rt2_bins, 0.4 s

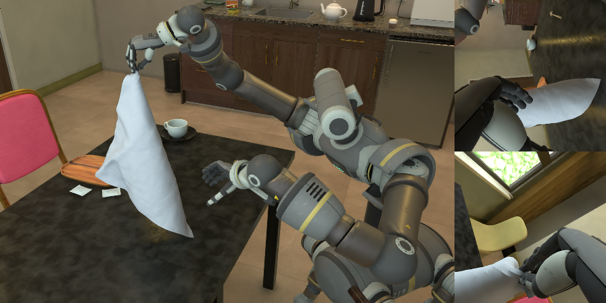R 822 -265 512, 30 -29 -91, 92 -15 35, 0, tips 12 33 103, 18 41 105, 3 38 105, -11 38 102, -23 40 92. L 729 30 271, 62 -35 -70, 42 90 -9, 65, tips 12 0 104, 18 -78 105, 3 -78 105, -10 -79 102, -23 -80 90. Camera 1082 841 865, -39 -79 -48, -90 43 1

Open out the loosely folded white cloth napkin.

0 114 134 150 137 124 183 255 128 128 128 128 128 128 128 128 128 128 128 128 128 128 128 128 128 128 128 128 128 47 128 128 128 128 128 128 128 128 128 128 128 128 128 128 128
